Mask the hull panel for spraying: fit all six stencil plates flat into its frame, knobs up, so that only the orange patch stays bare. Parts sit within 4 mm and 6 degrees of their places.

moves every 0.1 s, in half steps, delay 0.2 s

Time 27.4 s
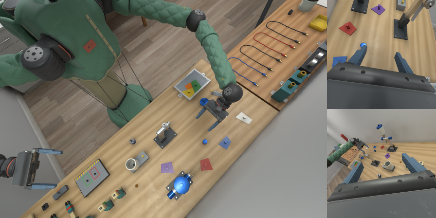C565 R383641257594533494485527405110e222606323 L528703310442567453437500577080e529661460

L503518395497462501500
L503518395496462500500
L504518398496464500500
L504518407496466498500
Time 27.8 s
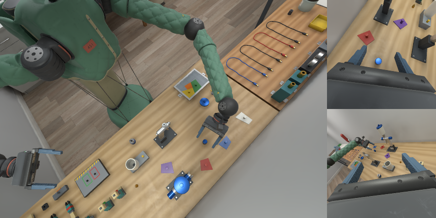C565 R383641257594533494484527405110e222606323 L529707287456566439419499558080e525663446

L503520422498470499500
L504518449498478499500
L503520470498484499500
L501512487
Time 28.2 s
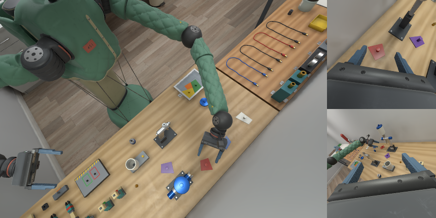C565 R383641257594533494485527405110e222606323 L529711268470565430408499538080e520663432

hold
hold
hold
L494514493500500500464
L492532483500500500460
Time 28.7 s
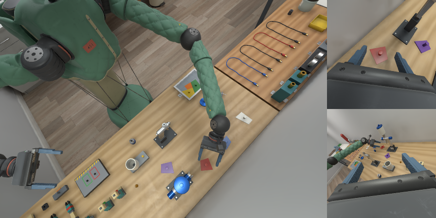C565 R383641257594533494485527405110e222606323 L530714265474564428406500534080e519664428

L491538482500500500460
L494532489500498500460
L495524496
L497514501
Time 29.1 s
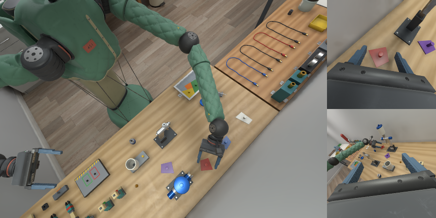C565 R383641257594533494484527405110e222606323 L529720262474564428406500534080e516667424

L498502504499500497466
hold
L499496502500500500500
L499496502500500500466
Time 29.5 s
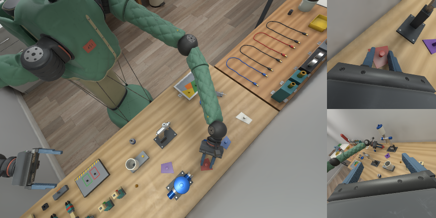C565 R383641257594533494485527405110e222606323 L528724261475564428406500533034e514669423

L499496502
hold
hold
hold
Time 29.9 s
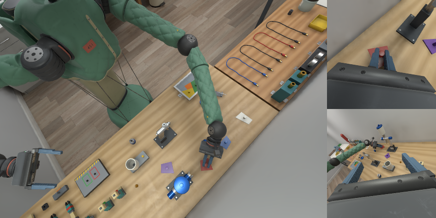C565 R383641257594533494485527405110e222606323 L528724261475564428406501533015e514669423

hold
L498472504
L498448508500498500500
L499428526500496500500e527458523
L497428549497494501500e539456549
L502438576498492499500e544460576
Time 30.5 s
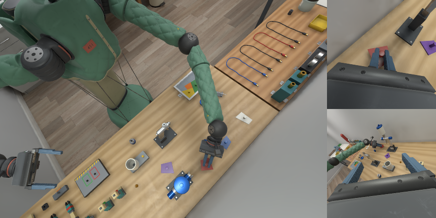C565 R383641257594533494485527405110e222606323 L529719262476564428405501532014e516666425

L500458595498492499500e541472592
L498470603498492499500
L498478607498492499500
L496480607497494501500
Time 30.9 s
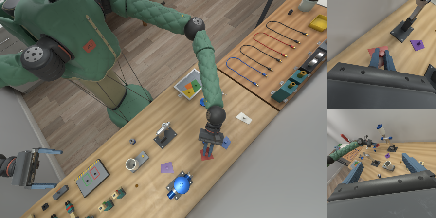C565 R383641257594533494485527405110e222606323 L528708273480564426404502528014e526656442

L498482607499494502500
L499478610500492500500
L498478607498492499500e512474601
L499482606498492499500
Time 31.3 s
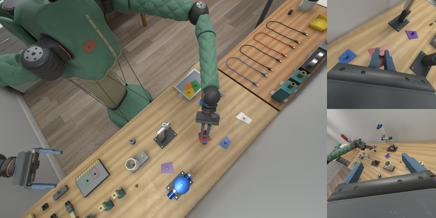C565 R383641257594533494485527405110e222606323 L528704295484563424402502522014e532651465

L498484607498492499500
L498486607500492500500
L497490609500492500500
L499494610498492499500e486494601
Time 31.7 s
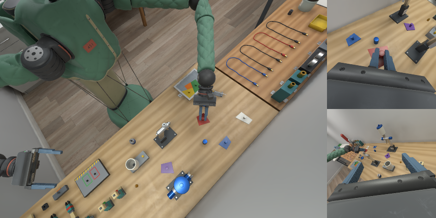C565 R383641257594533494485527405110e222606323 L528699321490562422401503515014e534646488

L498498607499492497500e482494600
L498502607499492497500e476498597
L498506607498492499500e471500599
L498508607498492499500e467500595
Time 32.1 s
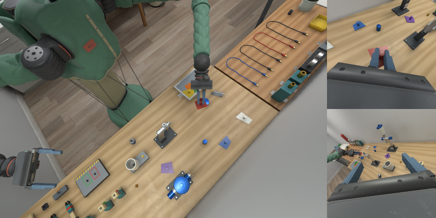C565 R383641257594533494485527405110e222606323 L528698341495561421400504509014e531644512

L498510607500492500500e462498599
L498510607500492500500e458498595
L497510609498490499500e452496597
L498510607498492499500e450492593
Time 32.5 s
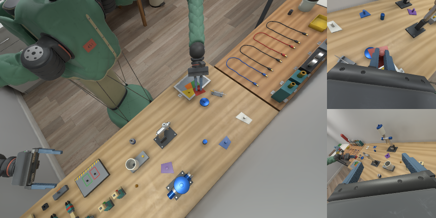C565 R383641257594533494485527405110e222606323 L527700364501561421400505503014e523644534

L497510605498492499500e447488590
L498520603498492499500e444488586
L498530594499492497500
L500544571501492498500
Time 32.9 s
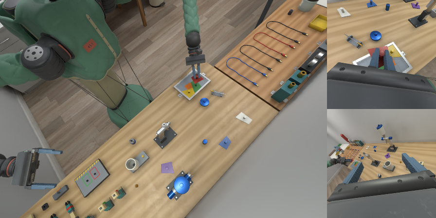C565 R383641257594533494485527405110e222606322 L527702386507560420400506496014e512642556

L500556542500494500500
L500554518500496500500
L500540504
L499520502
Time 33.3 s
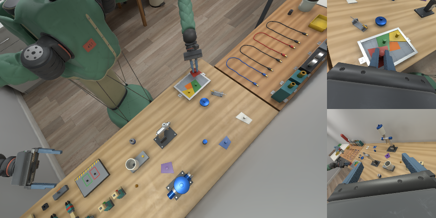C565 R383641257594533494484527405110e222606322 L527712404512560421401507490014e503644567

hold
hold
hold
hold
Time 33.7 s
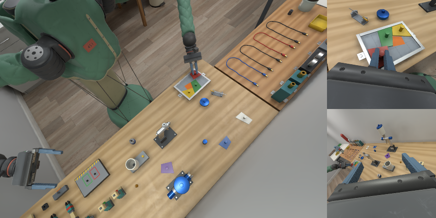C565 R383641257594533494485527405110e222606322 L527718405513560421401507489014e502647567

hold
L498498499
L498500499
hold
hold
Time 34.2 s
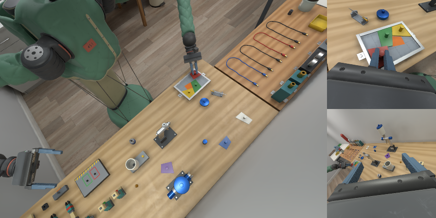C565 R383641257594533494485527405110e222606322 L527718405513560421401507489014e502647567

hold
L499500502
L499502502
L499504502
L499506502
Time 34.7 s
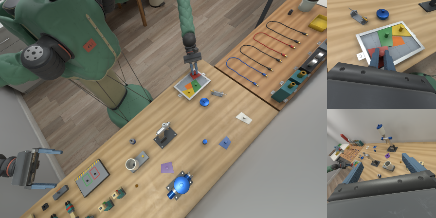C565 R383641257594533494485527405110e222606322 L527719405513560421401507489014e502647567

L500504504
L498500508
L498500508503500504500e506486496
L498502504506500507500
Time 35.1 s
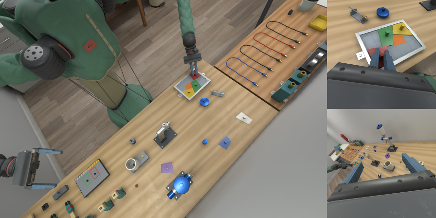C565 R383641257594533494485527405110e222606322 L527720405513560421401507489014e502648567

L500502500507500510500
L500502500507500508500
L499502502505500504500
L499500502
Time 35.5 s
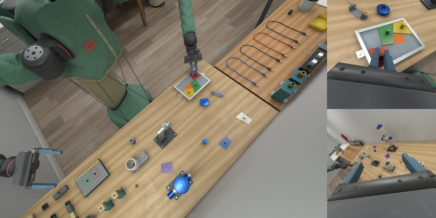C565 R383641257594533494485527405110e222606322 L528721406510563423401502489014e504645566

hold
hold
L499498502500500500518
hold
hold
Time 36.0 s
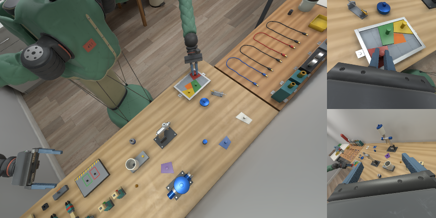C565 R383641257594533494485527405110e222606322 L528721406509564424401501489014e505645565

hold
L499494502
L499474502500496500500
L501450498500492500500
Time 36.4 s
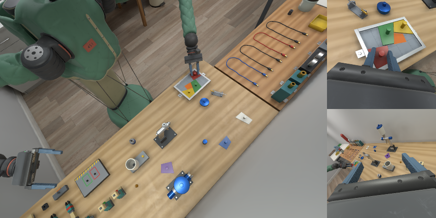C565 R383641257594533494485527405110e222606322 L528721406509565424401501489032e505645565

L506432478500484500500
L510430454502476501512e524508467
L519446427502470501500e544524434
L524468407503468499524
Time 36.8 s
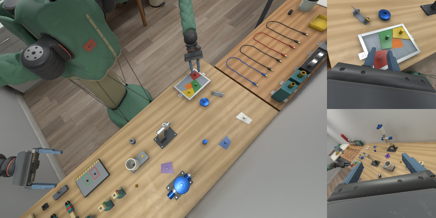C565 R383641257594533494485527405110e222606322 L528714405512565425401501485032e504644565

L526482397503468499500
L526484397502468501512
L525484399502468501500e551546378
L523486400502470501512e546538374
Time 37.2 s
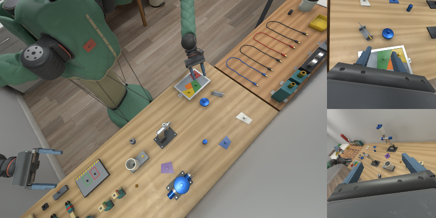C565 R383641257594533494484527405110e222606322 L533705386529566431408501462056e515652548

L524488401502470501500e539536370
L524492401502468501500e532534365
L523496400502468501500e526532360
L523498398502468501500e520530359
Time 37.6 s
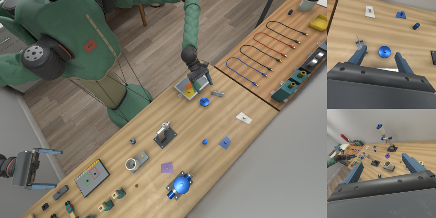C565 R383641257594533494485527405110e222606322 L539702364543568440419500442080e524660522

L524504401502470501500e511526359
L524508401502470501500e505522359
L524512401500468500500e496522359
L524516403500468500500
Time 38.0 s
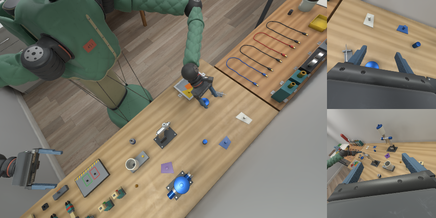C565 R383641257594533494485527405110e222606323 L544702342554569452434500425080e528666493

L524516403501470503500
L524516403501470503500e479502360
L522516402502470501500e484466355
L523516405502472501500e485438358
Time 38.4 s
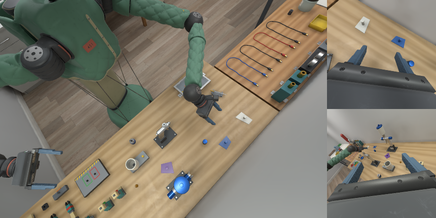C565 R383641257594533494485527405110e222606323 L550706320563570467453500412080e526670465

L521514417499474502500e478444368
L517516431499476502500e472454385
L512518455500484500500e473476417
L508516473500488500500
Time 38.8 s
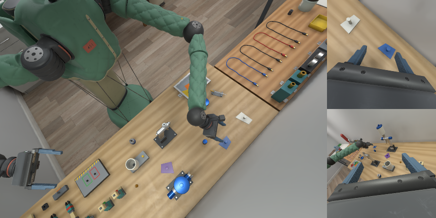C565 R383641257594533494484527405110e222606323 L555710299568571481473500404080e523661436

L504512491
hold
L501498503
hold
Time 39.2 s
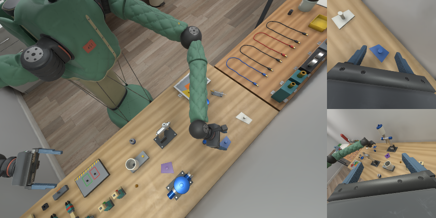C565 R383641257594533494485527405110e222605323 L556714292569572488483500401080e519658424

L499500502500500500464
L509514500
L521530499500500500460e490500480
L520536500500500500470e490502480
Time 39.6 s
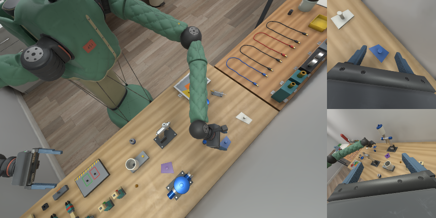C565 R383641257594533494484527405110e222606323 L557714292569572488483500402080e519658424

L513530500500500500489e487510485
L506524501e487516485
L504512502e490508489
hold
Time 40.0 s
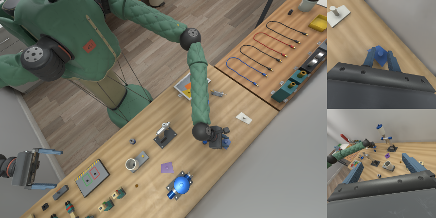C565 R383641257594533494484527405110e222606323 L560721291569572488483501402034e517659422

L499498502
L499498502498500499466
hold
hold
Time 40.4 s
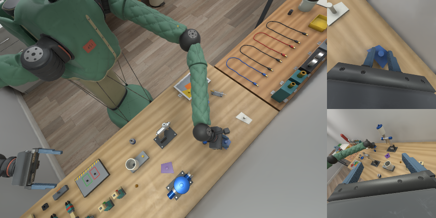C565 R383641257594533494485527405110e222606323 L561724291569572488483501402034e517660422

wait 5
L498496504
hold
hold
hold
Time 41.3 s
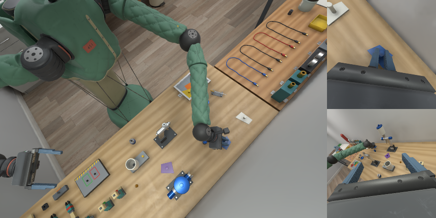C565 R383641257594533494485527405110e222606323 L561724291569571488483500402014e517660422

L498472504500504500500
L497446505500510500500
L492430518500520500500
L480428533500530500500
L467442555499536502500
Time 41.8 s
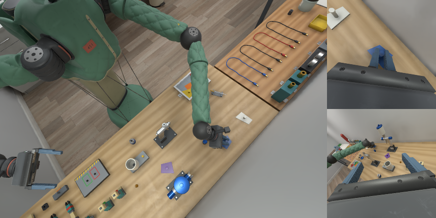C565 R383641257594533494485527405110e222606323 L561719292568571486479500402014e519657425

L458460571499538502500
L454474580500540500500
L451480581500540500500e529482608
L450482583502538501500
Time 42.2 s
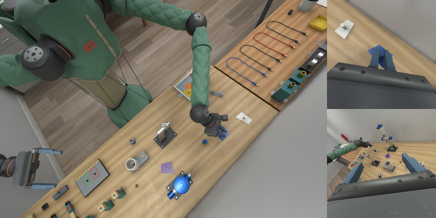C565 R383641257594533494485527405110e222606323 L555707302563571469456500410014e528651444

L450482583502538501500
L449482584500540500500
L449484586499540502500e509476608
L449486584499540502500e504472604
